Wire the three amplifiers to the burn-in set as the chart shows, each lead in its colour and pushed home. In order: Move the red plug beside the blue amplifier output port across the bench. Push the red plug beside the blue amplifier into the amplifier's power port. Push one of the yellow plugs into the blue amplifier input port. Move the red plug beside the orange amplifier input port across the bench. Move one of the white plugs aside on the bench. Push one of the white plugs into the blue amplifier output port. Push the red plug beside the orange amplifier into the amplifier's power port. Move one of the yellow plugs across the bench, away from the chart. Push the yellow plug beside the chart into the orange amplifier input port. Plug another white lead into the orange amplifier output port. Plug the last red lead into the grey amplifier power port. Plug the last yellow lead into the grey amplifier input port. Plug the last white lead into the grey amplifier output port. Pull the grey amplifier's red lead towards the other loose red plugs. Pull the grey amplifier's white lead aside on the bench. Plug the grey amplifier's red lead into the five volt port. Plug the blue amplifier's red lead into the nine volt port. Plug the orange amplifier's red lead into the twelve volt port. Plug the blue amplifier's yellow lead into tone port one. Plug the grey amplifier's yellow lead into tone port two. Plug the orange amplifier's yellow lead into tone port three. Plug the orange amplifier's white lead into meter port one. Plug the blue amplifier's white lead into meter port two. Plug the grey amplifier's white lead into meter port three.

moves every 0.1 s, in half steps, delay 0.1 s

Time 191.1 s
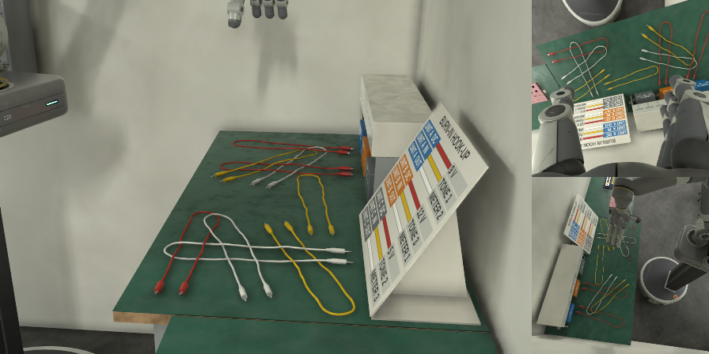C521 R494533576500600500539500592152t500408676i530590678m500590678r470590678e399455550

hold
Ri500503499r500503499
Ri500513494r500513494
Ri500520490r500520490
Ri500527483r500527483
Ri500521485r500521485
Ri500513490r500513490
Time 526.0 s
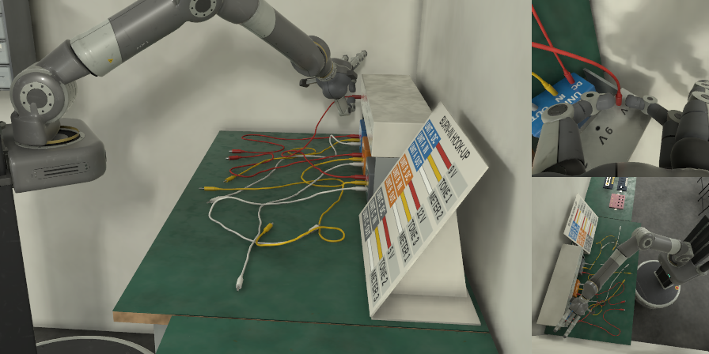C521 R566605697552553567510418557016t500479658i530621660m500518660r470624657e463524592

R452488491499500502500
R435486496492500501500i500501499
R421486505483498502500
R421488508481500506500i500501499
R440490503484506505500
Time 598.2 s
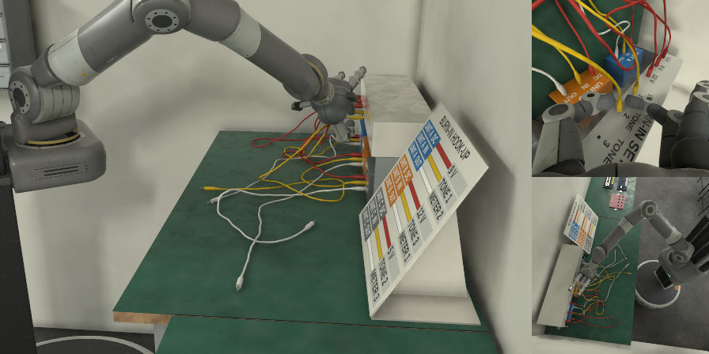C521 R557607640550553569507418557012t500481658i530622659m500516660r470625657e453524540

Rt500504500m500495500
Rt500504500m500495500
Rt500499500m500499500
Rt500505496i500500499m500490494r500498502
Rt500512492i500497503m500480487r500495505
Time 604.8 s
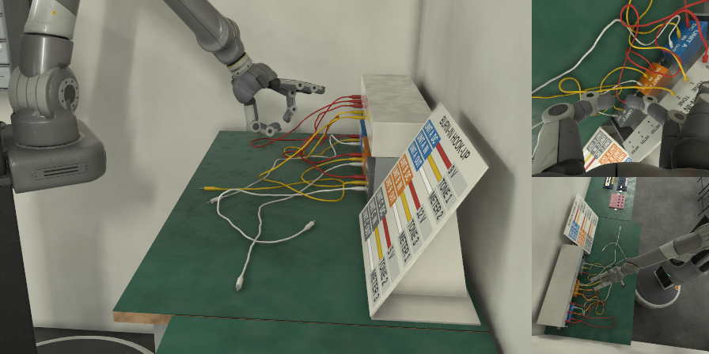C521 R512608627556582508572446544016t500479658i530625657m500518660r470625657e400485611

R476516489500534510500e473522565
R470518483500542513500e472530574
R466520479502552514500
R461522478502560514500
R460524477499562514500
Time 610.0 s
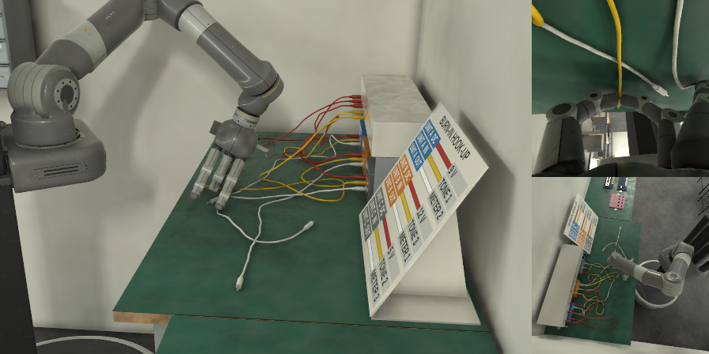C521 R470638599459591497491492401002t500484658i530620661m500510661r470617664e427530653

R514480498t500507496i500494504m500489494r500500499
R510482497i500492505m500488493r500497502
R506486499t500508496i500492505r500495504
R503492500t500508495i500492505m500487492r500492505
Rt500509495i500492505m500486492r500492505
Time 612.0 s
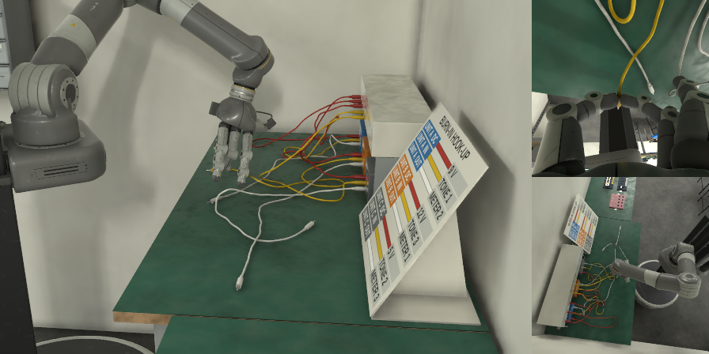C521 R474628605474594477532485406002t500484659i530595676m500510661r470597676e412522656

R504472515496438482500t500511494m500483490e405464496
R504472511499438482500t500512493m500481488r500499500e412456484
R509472504500438483500t500514491m500479485r500499500
R513470502502438484500t500516490m500476483
R520470500502438484500t500517488m500474481r500499500
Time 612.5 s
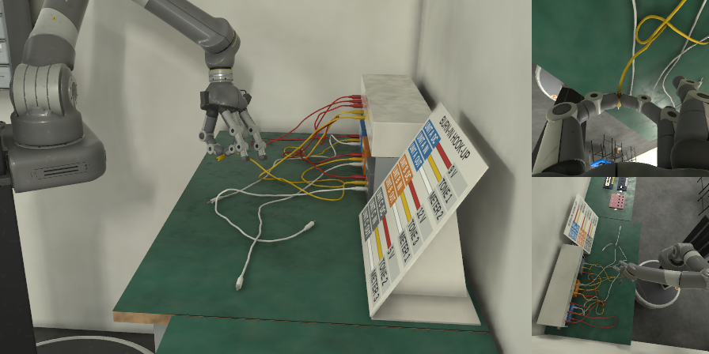C521 R477620608508595470577475441002t500484659i530595676m500510661r470595676e388511653

R524470498502438484500t500518488m500473480
R530472497504438485500
R537472498502438487500
R543470500501438488500
R548468503501440488500
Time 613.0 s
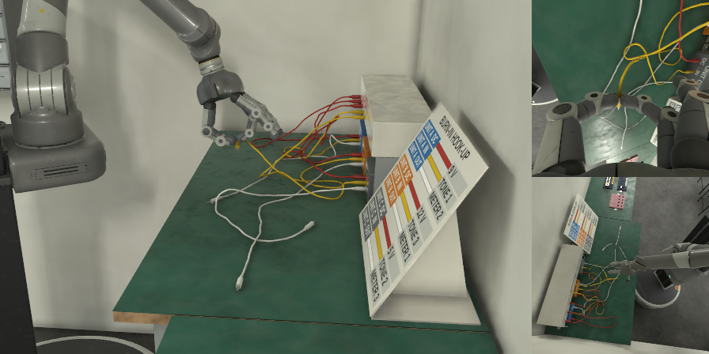C521 R486611608535593487593464494002t500485659i530595676m500510661r470594676e381492630

R551470508500440487500
R556472512500442487500e540468387
R549474514501452488500e534482415
R539478514501462488500e524490445
R534482515500468490500e521496466
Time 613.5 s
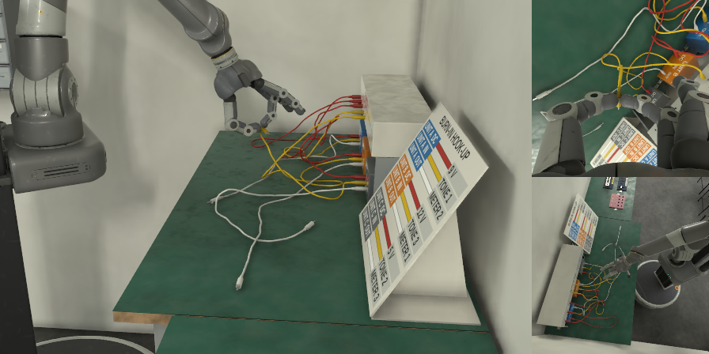C521 R500604611546588508579455542002t500485659i530595676m500510661r470594676e391481600

R534482515500470490500e521498478
R534482515502468491500e520500487
R534482518502466491500
R534482521502466491500
R537480520503466490500
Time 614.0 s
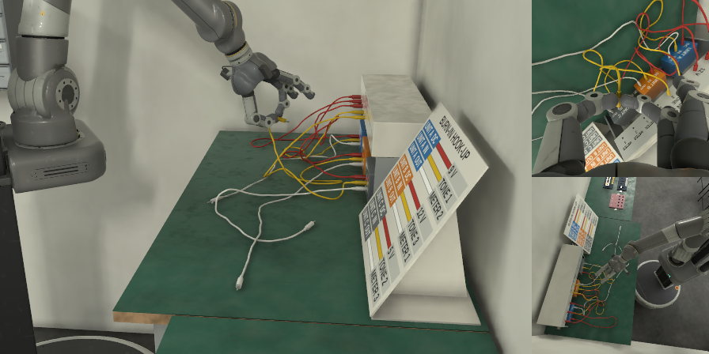C521 R510599617549584523558449564002t500485659i530595676m500509661r470594676e397481595

R539478524504462488500
R544476528507458488500
R552474531508454489500
R563470533511450488500
R575466527516452489500
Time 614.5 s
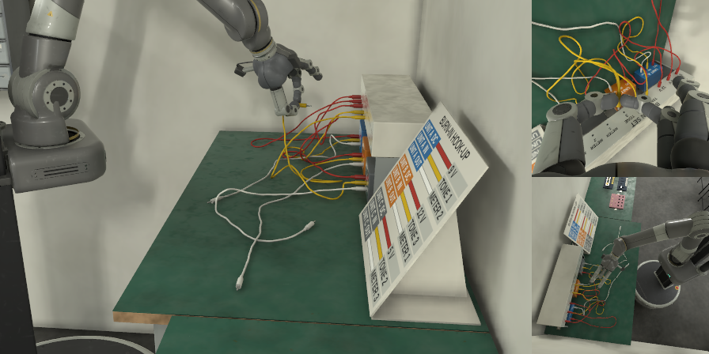C521 R522592625543578546523441577002t500485659i530595676m500509661r470594676e408484598

R591466509525472494500
R596478492531492496500e599552505
R584514488532498497500e598556499
R563548490530500497500e592558487
R540568493522502497500e573550480
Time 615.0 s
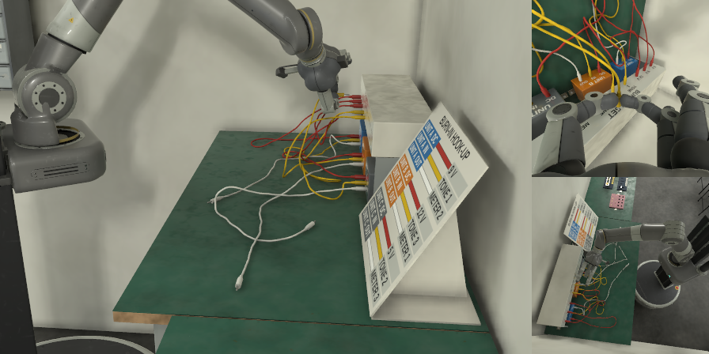C521 R546589626537561570506424564002t500485659i530595676m500509661r470594676e434496600

R521570496512502497500
R508560499
R504546501m500474481
R503528500t500515490i500498501m500479486r500498501
R501514498t500511492i500495502m500484490r500495502
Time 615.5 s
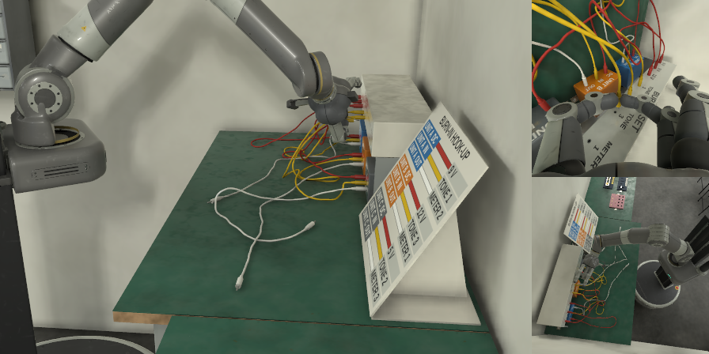C521 R551604626538555574505419558002t500485659i530595676m500509661r470594676e448507598

R498506499500500500500t500509494i500496502m500487492r500497502
Ri500499500r500500501
Ri500502499r500502499
hold
hold
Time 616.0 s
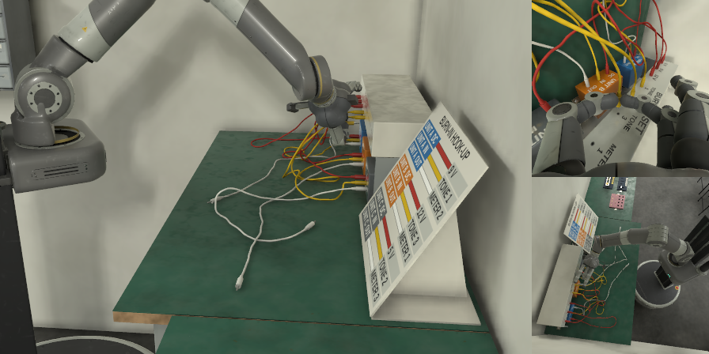C521 R551605625538555574505418558002t500485659i530592677m500510661r470592677e449508597

hold
hold
R504498498
R508498499
R510498497
R510498497
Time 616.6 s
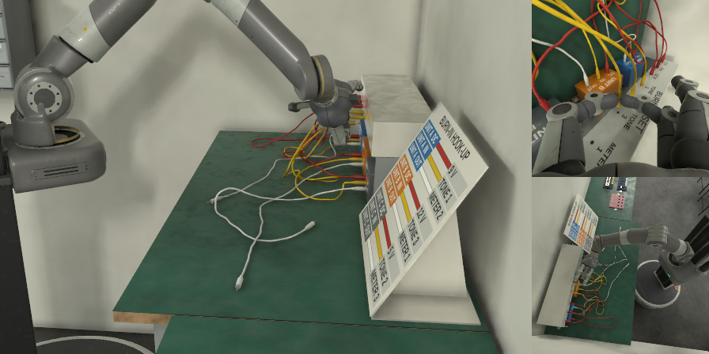C521 R552605625538555574505419558002t500485659i530593677m500510661r470593677e449508597

R511498498
R510500500
R506500502
R506500502
R506500502
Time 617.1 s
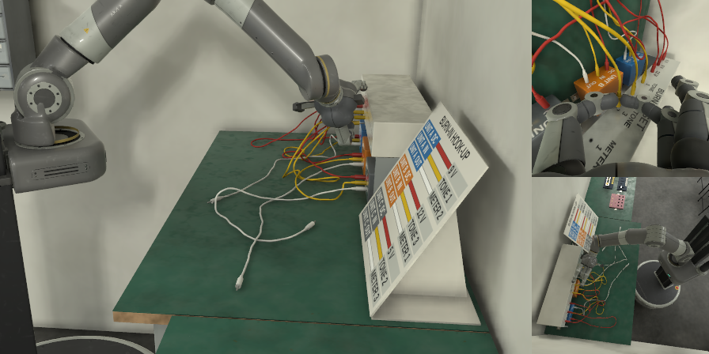C521 R554605625538555574505419558002t500485659i530593677m500510661r470593677e450509597

R506502502
R504502501
R506500499
R506498499
R508500499
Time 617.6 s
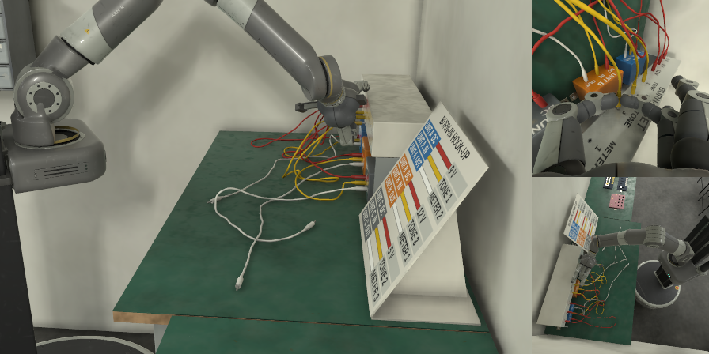C521 R556605625538555574505419558002t500485659i530593677m500510661r470593677e451511597

R511500498t500511493i500502500m500484490r500501500
R512498497t500513492m500481488
Rt500514490m500479486r500501500
Rt500516489m500476484
Rt500517488m500474482
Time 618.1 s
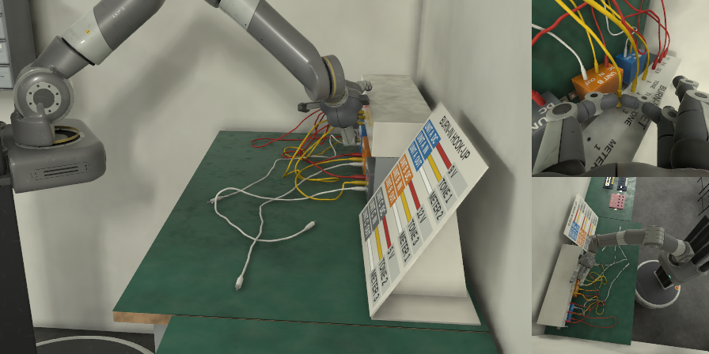C521 R557605625538555574505418558002t500485659i530595676m500510661r470595676e452512597

Rt500518487m500473480
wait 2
R503500500t500510494m500485491
R500500500t500499500m500499500
R499500502501504498500t500498500m500501500
R496504505501506496500t500497500m500503500
R492506507500510493500t500496500m500505500
R492508507499512492500t500493500i500508496m500509500r500509496
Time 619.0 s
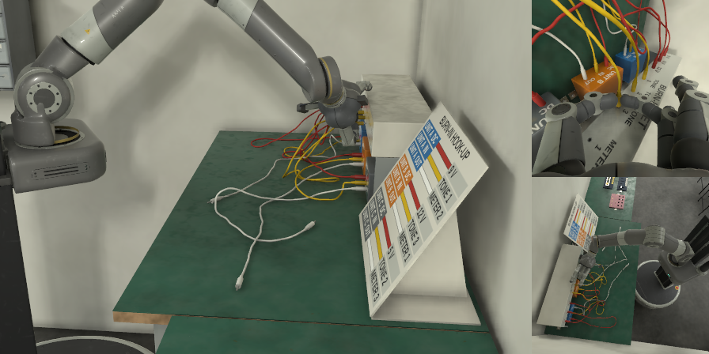C521 R557605625541554573506418557004t500483659i530595677m500511661r470595676e451511598

R492508507498512493500t500495499i500517491m500507499r500517491
R495506504498508496500t500499499i500521487m500504499r500518489
R496502502500504497500i500518487r500515490
Rr500513490
Rt500501500i500508493r500510492
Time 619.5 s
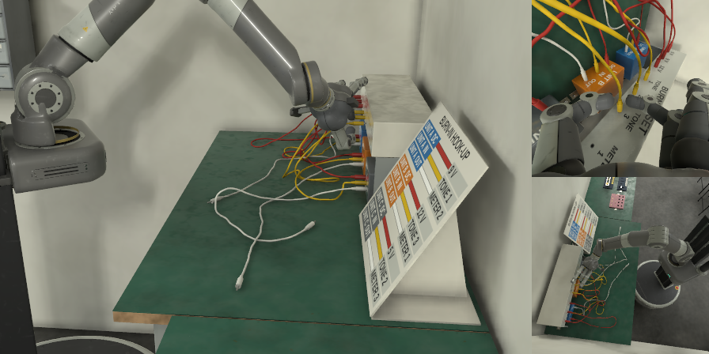C521 R556607627550552569506418557017t500479658i530616664m500518660r470614666e448508600

Ri500505496
Rr500504497
Ri500502499
Rt500504500m500496500
Rt500505500m500495500
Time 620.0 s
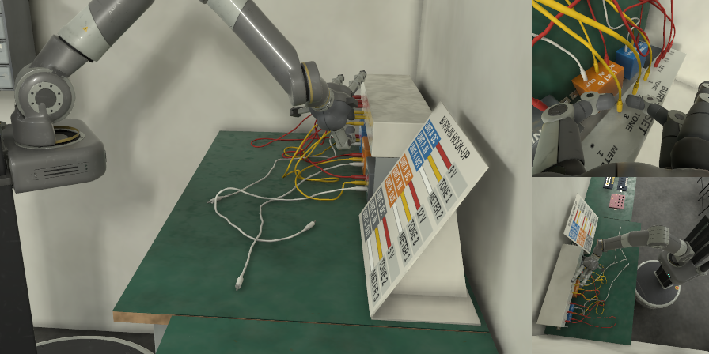C521 R556607627550552569506418557016t500479658i530625657m500518660r470625657e448507600

Rm500495500
Rt500504500m500495500
Rt500504500m500495500
Rm500495500
Rt500502498i500501499m500494497r500501499
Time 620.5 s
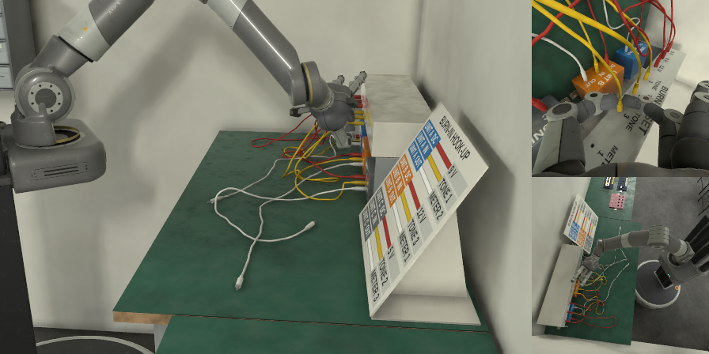C521 R556607627550552569506418557004t500485658i530623659m500512661r470623658e448508600

Rt500509494i500498501m500484490r500498502
Rt500515490i500495504m500475482r500494505
Rt500516490i500492506m500474482r500491507
Ri500494505r500491507
R504500498i500496503r500494504
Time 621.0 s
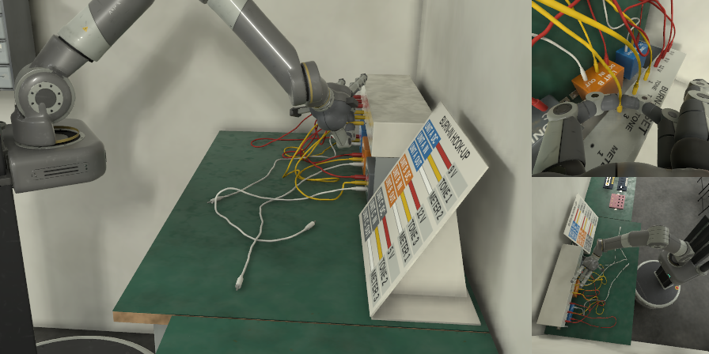C521 R556607627550552569506418557000t500487657i530614666m500510659r470616665e448508600

R507500498i500498501r500498502
R511498496
R515498496
R518498496i500496502r500499501
R522498494i500495503r500497502
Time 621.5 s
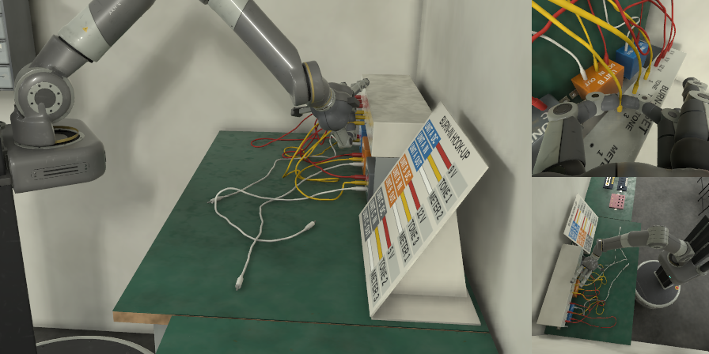C521 R556607627550552569506418557000t500487656i530608670m500510659r470608670e449508600

R523498492i500494503
R520498493i500495503r500499500
hold
R518498493i500496502r500498501
R509498494i500498501r500495503
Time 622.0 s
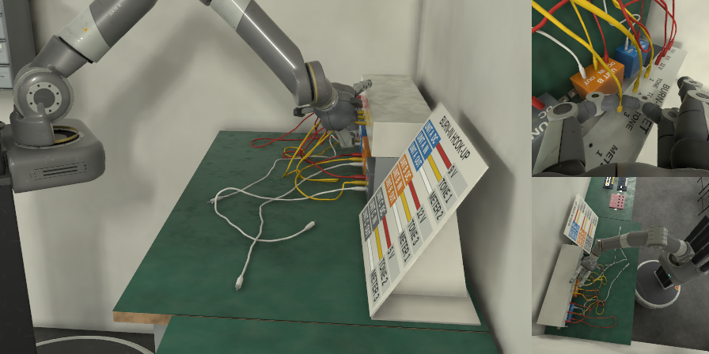C521 R558607627550552569506418557000t500487656i530601674m500510659r470606671e450509600

R504498495
R504500495i500498500
hold
R504500498
Ri500498501
